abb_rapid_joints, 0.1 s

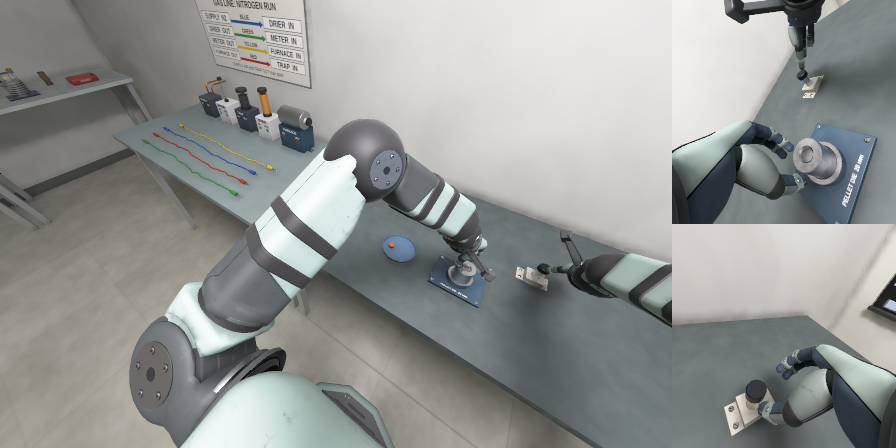R joints 121 8 13 79 26 5 52, 695 -257 97, 43 29 -85, 54 -84 -1, 42, tips 13 12 104, 20 66 105, 6 66 105, -8 34 55. L joints 127 -10 32 87 17 -1 -8, 580 -45 100, 2 -3 -100, -93 37 -3, 30, tips 13 -18 104, 20 -60 106, 5 -61 105, -9 -34 55. Torso joints 730. Camera 120 43 611, 54 39 -75, 58 -81 0
T_ROB_R: MoveAbsJ [120.5,7.9,12.7,78.6,26.4,5.4,52.5], vmax, fine, tool0;
T_ROB_R: g_MoveTo 41.6;
T_ROB_R: Set_thumb [12.6,12.1,104.2];
T_ROB_R: Set_index [20.0,66.2,105.5];
T_ROB_R: Set_middle [5.8,66.5,105.0];
T_ROB_R: Set_ring [-8.3,33.7,55.2];
T_ROB_L: MoveAbsJ [127.3,-9.5,31.8,87.2,17.4,-0.7,-8.0], vmax, fine, tool0;
T_ROB_L: g_MoveTo 30.4;
T_ROB_L: Set_thumb [13.1,-17.7,104.4];
T_ROB_L: Set_index [20.1,-60.3,105.5];
T_ROB_L: Set_middle [5.1,-61.0,105.2];
T_ROB_L: Set_ring [-8.8,-34.0,54.9];
Set_torso [729.5];

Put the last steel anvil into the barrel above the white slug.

T_ROB_R: g_MoveTo 41.8;
T_ROB_R: Set_thumb [12.7,11.9,104.2];
T_ROB_R: Set_index [20.0,66.4,105.4];
T_ROB_R: Set_middle [5.8,66.5,104.9];
T_ROB_R: Set_ring [-8.3,33.8,54.9];
T_ROB_L: MoveAbsJ [131.7,-4.7,30.7,96.0,18.3,2.6,-5.9], vmax, fine, tool0;
T_ROB_L: g_MoveTo 30.5;
T_ROB_L: Set_thumb [12.8,-17.2,104.4];
T_ROB_L: Set_index [20.1,-60.4,105.5];
T_ROB_L: Set_middle [5.0,-61.0,105.2];
T_ROB_L: Set_ring [-8.8,-33.9,54.8];
